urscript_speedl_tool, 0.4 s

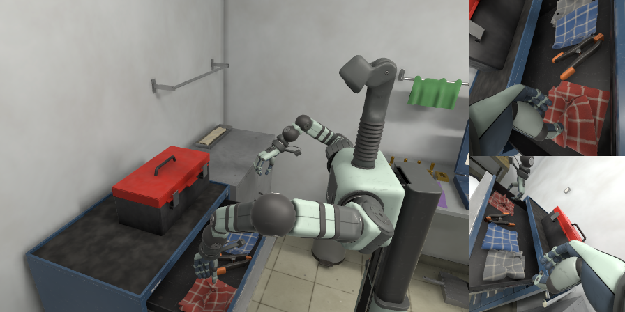R 135 658 1194, -18 98 -9, -88 -20 -42, 22, tips 13 22 104, 18 57 105, 3 56 105, -11 57 103. L -64 782 735, 13 96 -25, 54 -28 -79, 36, tips 12 -15 104, 18 -63 105, 3 -64 105, -11 -64 102. Base. Camera 1734, 1 44 90, 100 -2 0

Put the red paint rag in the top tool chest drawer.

speedl(in_tool([0.001, 0.000, 0.000, 0.00, 0.00, 0.00]), a=5) # right
rq_move(186) # right
set_thumb([0.000, 0.000, 0.000]) # right
set_index([0.000, 0.000, 0.000]) # right
set_middle([0.000, 0.000, 0.000]) # right
set_ring([0.000, 0.000, 0.000]) # right
speedl(in_tool([-0.032, 0.025, 0.012, 0.27, 0.18, -0.54]), a=5) # left
rq_move(143) # left
set_thumb([0.000, 0.000, 0.000]) # left
set_index([0.000, 0.000, 0.000]) # left
set_middle([0.000, 0.000, 0.000]) # left
set_ring([0.000, 0.000, 0.000]) # left
set_base([0.000, 0.000, 0.000])
